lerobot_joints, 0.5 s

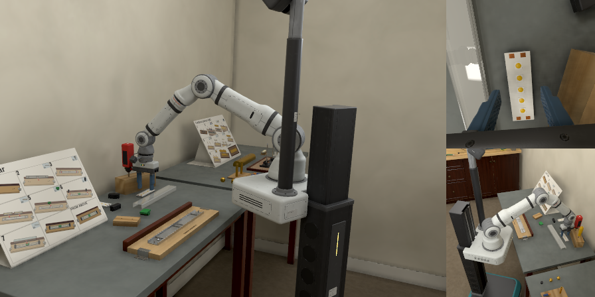R joints -33 57 80 0 43 92, 596 344 37, 0 0 -100, 86 52 0, 52. Torso joints 609. Base. Camera -1022 1172 587, 77 -60 -20, -61 -79 3
{"j1.pos": -32.7, "j2.pos": 57.1, "j3.pos": 79.7, "j4.pos": -0.1, "j5.pos": 43.3, "j6.pos": 91.6, "grip.pos": 47, "t1.pos": 608.7, "forward.pos": 0.0, "left.pos": 0.0, "turn_left.pos": 0.0}

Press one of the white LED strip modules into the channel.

{"j1.pos": -32.7, "j2.pos": 59.0, "j3.pos": 79.3, "j4.pos": -0.1, "j5.pos": 41.8, "j6.pos": 91.7, "grip.pos": 47, "t1.pos": 608.8, "forward.pos": 0.0, "left.pos": 0.0, "turn_left.pos": 0.0}
